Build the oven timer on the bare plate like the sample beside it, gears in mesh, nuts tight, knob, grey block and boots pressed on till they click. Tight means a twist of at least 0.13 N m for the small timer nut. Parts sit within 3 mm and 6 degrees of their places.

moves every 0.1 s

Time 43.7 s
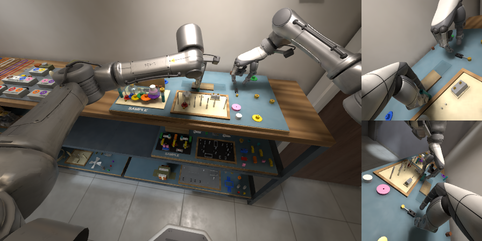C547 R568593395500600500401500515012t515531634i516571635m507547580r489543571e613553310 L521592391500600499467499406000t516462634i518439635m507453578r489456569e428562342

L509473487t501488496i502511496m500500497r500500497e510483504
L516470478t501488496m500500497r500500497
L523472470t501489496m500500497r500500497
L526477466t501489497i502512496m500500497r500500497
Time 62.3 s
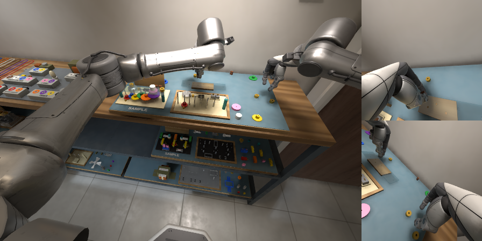C547 R590586379500600500490500600014t515529635i516573635m507547580r489544571e643547280 L522590406512599507546501411000t517461634i518442635m507451568r489454561e446556345

L518498469499519500500t501488496e493501500
L518497470499519500500t501489496e494498500
L518496470499519499500t501489496
L518497470499519499500t501489496
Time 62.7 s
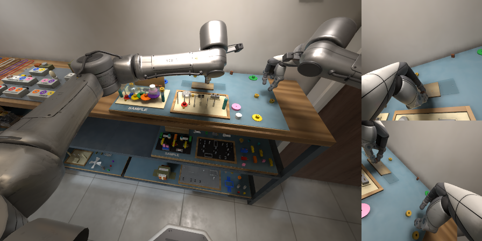C547 R590586379500600500490500600014t515529635i516573635m507547580r489544571e643547280 L531589392513599503517500401000t517461634i518442635m507451568r489454561e442555345

L518498470499519500500t501488496
L518499470500519500500t501488497
L516502473500516499500t501489497
L512505479499513499500t501488496
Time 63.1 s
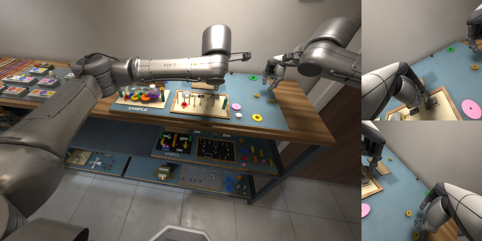C547 R590586379500600500490500600014t515529635i516573635m507547580r489544571e643547280 L539589380514599499490500400000t517461634i518442635m507451568r489454561e442557344

L506504488499507500500t501488496
R499499500 Lt501488496
Lt501489496
Lt501489496
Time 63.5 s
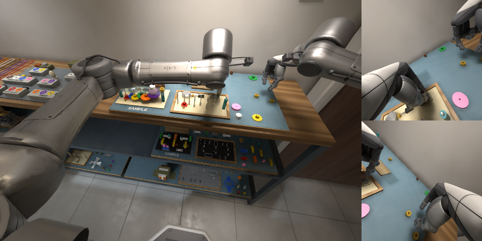C547 R590586379500600500490500600014t515529635i516573635m507547580r489544571e643547281 L541590377513599498484500401000t517461634i518441635m507451568r489454561e442558344

Lt501489496
Lt501489496
L499499500t501488496
Lt501488496
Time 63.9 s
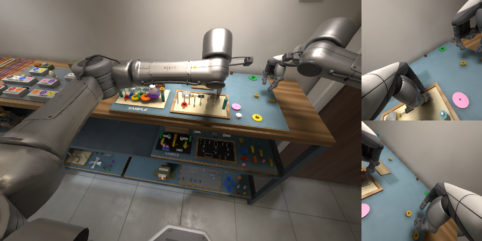C547 R590586379500600500490500600014t515529635i516573635m507547580r489544571e643547281 L541590377513599497484500401000t517461634i518441635m507451568r489454561e442558344

L498499500t501489497
Lt501489497
Lt501488496
Lt501488496
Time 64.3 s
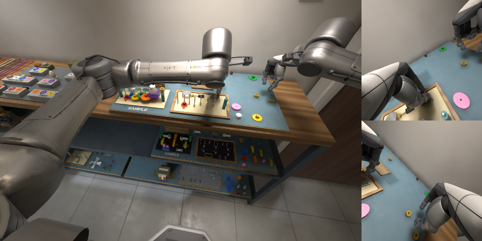C547 R590586379500600500490500600014t515529635i516573635m507547580r489544571e643547280 L541590377513599497484500401000t517461634i518442635m507451568r489454561e442558344

Rt500499500i500502501 Lt501488496
Rt498491501i499511502 Lt501489496
Rt496477502i499525502 Lt501489496
Rt495468500i500533499 Lt501488496
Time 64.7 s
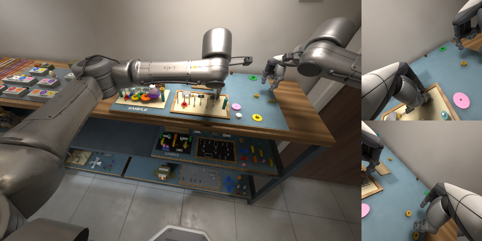C547 R590586379500600500490500600031t513519636i515585638m507547580r489544571e643547280 L541590377513599497484500401000t517461634i518441635m507451568r489454561e442558344

Rt496471497i501527497 Lt501488496
Lt501488496
Lt501488496
Lt501488496
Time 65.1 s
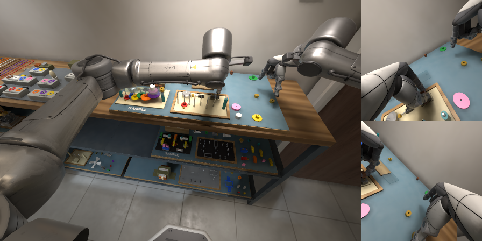C547 R590586379500600500490500600071t509491633i516611635m507547580r489544571e643547280 L541590377513599497484500401000t517461634i518441635m507451568r489454561e442558344

Lt501488496
L500499499501498501500t501488496
L501500499502495504500t501488496
L502502499502492507500t501488496
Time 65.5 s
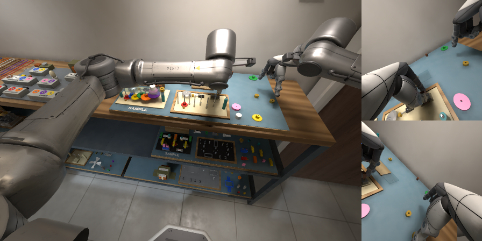C547 R590586379500600500490500600072t509490633i516611635m507547580r489544571e643547280 L541591377510600499489501401000t517461634i518441635m507451568r489454561e444557344

L502502500502491508500t501488496
L502501500501493506500t501488496e518492500
L500500499t501488496
Lt501488496
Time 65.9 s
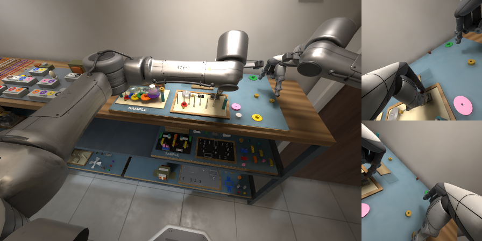C547 R590586379500600500490500600072t509490633i516611635m507547580r489544571e642547281 L542592378503600501497501400000t517461634i518441635m507451568r489454561e450554345

L498501499t501488496
L499502499t501488496
L499503499t501488496
Lt501488496
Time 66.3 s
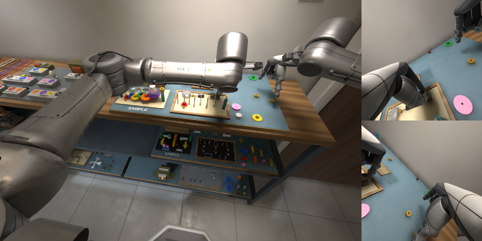C547 R590586379500600500490500600072t509490633i516611635m507547580r489544571e643547281 L542593378503600501497501400000t517461634i518441635m507451568r489454561e450555345

Lt501488496
L499500499t501488496
Lt501488496
Lt501488496
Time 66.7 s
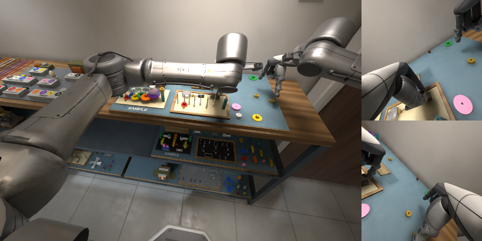C547 R590586379500600500490500600072t509490633i516611635m507547580r489544571e643547280 L542593378503600501497501400000t517461634i518441635m507451568r489454561e450555345

Rt501505501i500497501 L499500499500501499500t500494498i501506498
R499500499t502509501i500493501 L498501499500502497500t500501500i500501500
Rt502511500i500490500 L497502499500502497500i500499500
R498501499t502510500i500490500 L498501499500502498500
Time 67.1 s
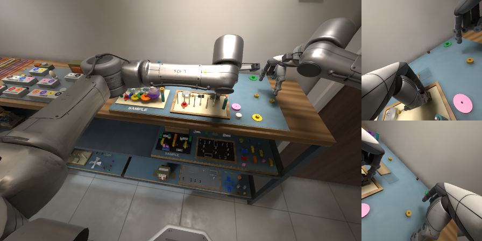C547 R590586379500600500490500600057t510501634i516601636m507547580r489544571e643548280 L541594378506600501494501400001t516462634i518440636m507451568r489454561e448556344

R499501499t502509498i500491498 Lt500501500i500499500
R499501499t502510495i500490495 Li500499500
R499501499t503510492i500490492 L499494499t499505500i499495500m500500501
R499501499t503510490i500491490 L499486499t499506500i499492499m500500502r500502505
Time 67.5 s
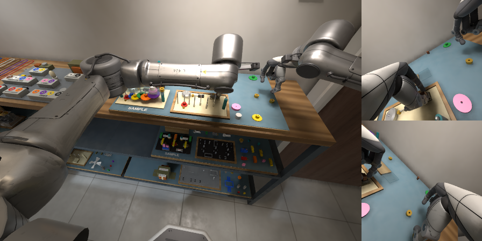C547 R590587379500600500490500600036t513514627i517587629m507547580r489544571e643548280 L541592378506600501494501400005t516465634i517437635m507451568r489454561e448556344

R499501499t502509493i500491493 L499483501t499504500i499493500m500501507r500503507
R499501499t502510496i501491496 L499488504t500501500m500501505r500502507
R499501499i501491499 L498494508m500501507r500500506
R499501499t501505500i501495500 L498499510m500500506r500500504
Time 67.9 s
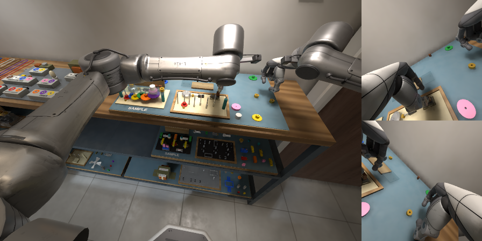C547 R590588379500600500490500600020t515525622i517576623m507547580r489544571e643549280 L541589380506600501494501400010t516468634i517431636m507453576r489456570e448554345

R499501499i500496500 L498503507m499500506
R499501499t500500501i499500500 L498506503m499500502
R498501499t499498500i500496499m500500499 L499509500m500500501
R498501499t500501500i500499500m499500500 L499511499
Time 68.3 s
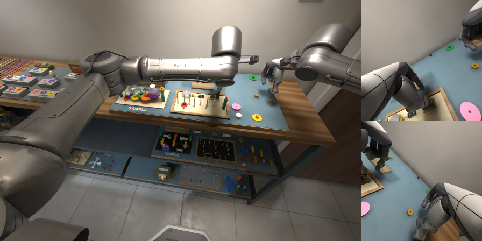C547 R590589379500600500490500600019t515525622i518573623m507547580r489544571e643549281 L541590382506600501494501400009t516467633i517431636m507453579r489457571e448555345

R499502499t500502499 L499517499t500500501m500500501
R500503501t501506499i501497499m500500499r500500499 L499521500e499511499
R500503502t500502500i500501500m500500501r500500501 L500523500e499510499
R500503502m500500501r500500501 Lt499503502
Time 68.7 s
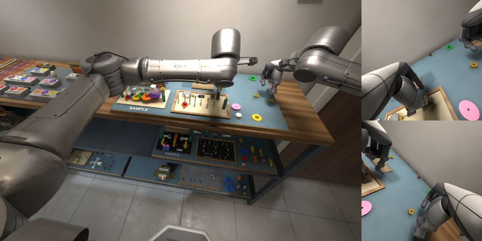C547 R590590380500600500490500600014t516529622i518572623m507547580r489543571e643550282 L542591383507600500493501400006t516464633i517431636m507453580r489457571e449556346

R500503502 Lt499504502
R501503502 Lt499505503
R501503502 Lt499506503
hold
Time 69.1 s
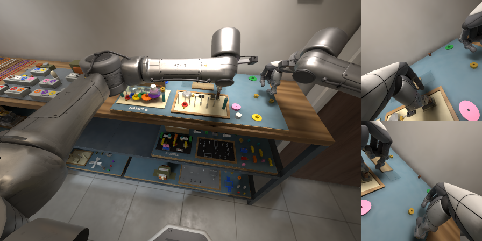C547 R590591380500600500490500600016t516528622i518573623m506547581r489544572e643551282 L542591383507600500493500400007t516465634i517431636m507453580r489457571e449555346

R500502501 Lt499506502
Lt499507502
R500502501
Lt499508502
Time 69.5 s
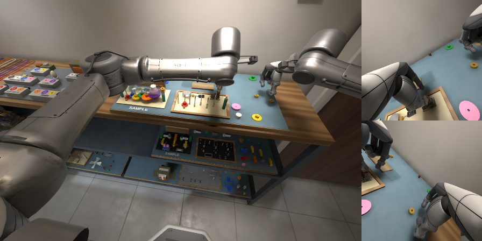C547 R590592380500600500490500600016t516528622i518573623m506547581r489544572e643551282 L542591383507600500493500400007t516465634i517431636m507453580r489457571e449555346

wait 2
Lt499508503
R500501502 Lt498508503
R500502503 Lt498509503
hold
Lt498510502
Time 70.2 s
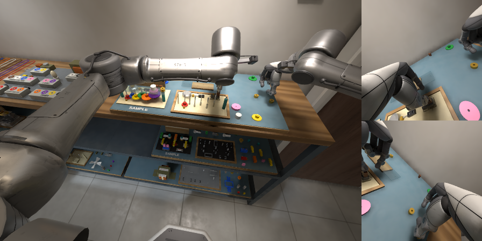C547 R590592381500600500490500600016t516528622i518573623m506547581r489544572e643551283 L542591383507600500493500400007t516466634i517431636m507453580r489457571e449555346

Lt498510502
hold
Lt498511502
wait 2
L499518499t498511502
L499510499
R500500501 L500503500t498512502
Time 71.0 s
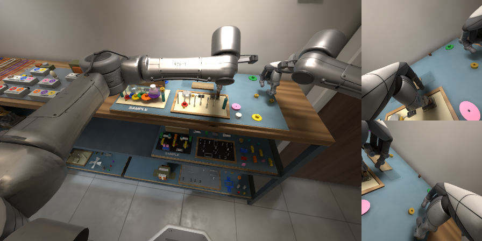C547 R590592380500600500490500600016t516528622i518573623m506547581r489544572e643551282 L541590383507600499494500400009t516467634i517431636m507453580r489457571e448555346

L500497498
L499494493502502501500
L498493489501505503500t500499500
L498496488500506504500t502492499
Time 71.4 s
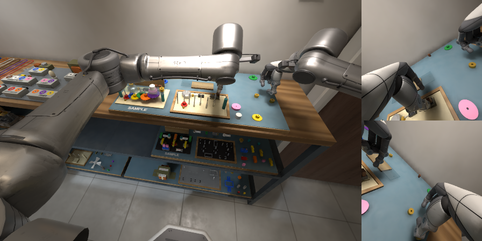C547 R590592379500600500490500600016t516528622i518573623m506547581r489544572e643551280 L541589380504600500490500400018t514477636i517431636m507453580r489457571e448553345

L498502489500506504500t502491498
L498509492500505503500
L498514496
L499512499
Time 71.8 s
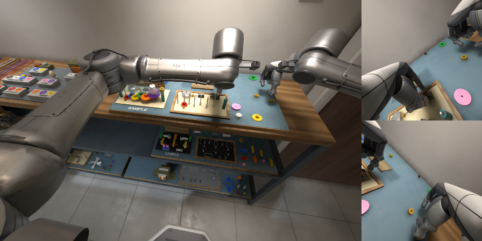C547 R590592380500600500490500600016t516528622i518573623m506547581r489544572e643551281 L541592377500600500484500401009t516468634i517431636m507453580r489457571e448554345

hold
hold
Li500501500
Lt500497500i500505500
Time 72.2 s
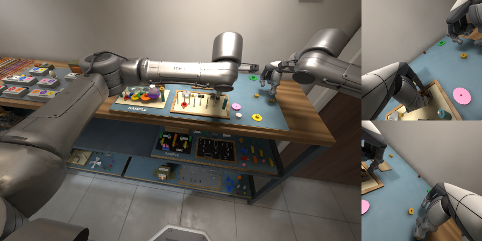C547 R590592380500600500490500600016t516528622i518573623m506547581r489544572e643551280 L541593377500600500484500401009t516468634i517432636m507453580r489457571e448555345

hold
Lt500496500i500506500
Lt501496500i501506500
Li501506500
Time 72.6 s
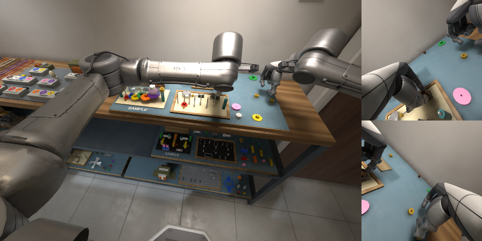C547 R590592380500600500490500600016t516528622i518573623m506547581r489544572e643551280 L541593377500600500484500401002t516464634i517437636m507453580r489457571e448555345

Lt500496500i500501499
Lt501496500i500500499
hold
Lt500499500i500501500
Lt500497499i501506498m500500499
Lt501493498i502511497m500500496r500500497
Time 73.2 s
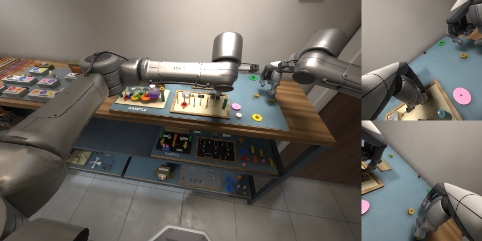C547 R590592379500600500490500600016t516528622i518573623m506547581r489544572e643551280 L541593377500600500484500401000t517459634i517438636m507453580r489457571e448555345

Lt501490497i502513496
Lt501490497m500500497r500500497
R499499499 L499499498t501490497m500500497r500500497
Lt501490497i502512496m500500497r500500497
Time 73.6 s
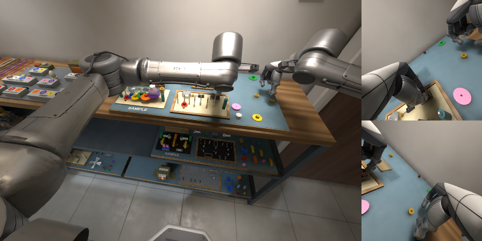C547 R590592379500600500490500600016t516528622i518573623m506547581r489544572e643551280 L541593377500600500484500401000t517459634i517439636m507453576r489457567e448555345

Lt501490497m500500497r500500497
L499498499t501490497m500500497r500499497
L499497499t501490497m500500497r500499497
Lt501490496m500500497r500499497
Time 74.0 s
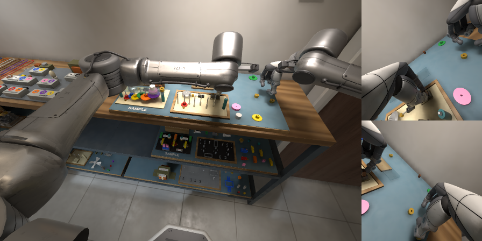C547 R590592379500600500490500600016t516528622i518573623m506547581r489544572e643551280 L541593377500600499484499401000t517459634i517439636m507452572r489456563e448555345

L499497498t501490496m500500497r500499498
Lt501490496m500500497
Lt501490497m500499497r500499499
Lt501489496i502513495r500498499
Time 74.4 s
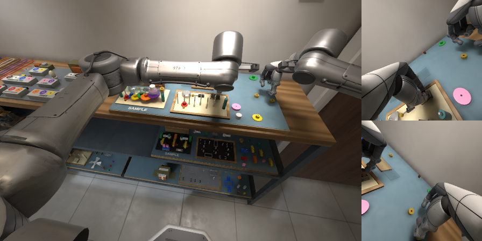C547 R590592379500600500490500600016t516528622i518573623m506547581r489544572e643551280 L541593377500600500484500401000t517459634i517439636m507452568r489455561e448555344

R493504501 L499499499t501489496
R485510504 L499501499t501490497i502511496
R486516504 Lt500496499i501505499r500501500
R492518501 Lt500501500i500499500
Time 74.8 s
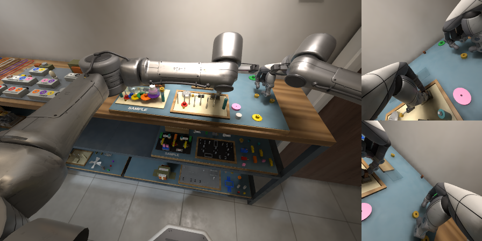C547 R586596381500600500490500600016t516528622i518573623m506547581r489544572e641554283 L541593377500600500484500401000t517459634i517439636m507451567r489453560e448555344

R497518499
R499517499t500501500 Lt500501500i500499500
R499512499t501505500i500496500 L496490500500501500500t500501500e498491501
R499504499e498501503 L492479503500503500500t500502500i500498500
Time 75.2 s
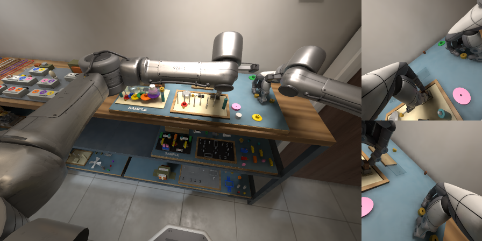C547 R585603381500600500490500600014t516529622i518573623m506547581r489544572e640558283 L540592377500600500483500401000t517460634i517437636m507451567r489454560e447553345

Rt501505500i500496501 L484474508500508500500t499506500i499494499m500500502r500501502
Rt501505500i501496500 L477477513500514499500t500501500i500500499m500499504r500501506
Rt501505500i501495500 L472486516500517499500t499503500i499498500m500501505r500501506
Rt501505500 L469490518500518500500t499505500i499496500m500502508r500501506
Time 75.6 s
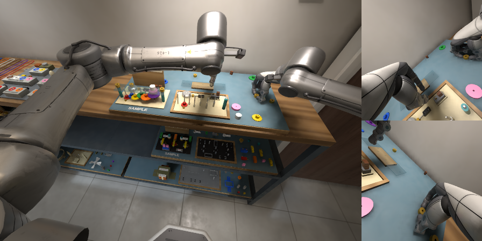C547 R586603381500600500490500600006t517536622i518570624m506547580r489544572e641557283 L532583383500600500466500406005t516464634i517434635m507451571r489455565e436549345

Rt501505500i500495500 L469494518500518500500m500501505r500501505
Rt500502499i500498499m500500499r500500499 L469495518500518500500r500501504
R497493498t500505498i501494498m500500497r500500497 L469495518500518500500m500500502
R494484499t501508497i502491496m500500496 L469495518500518499500m500500502
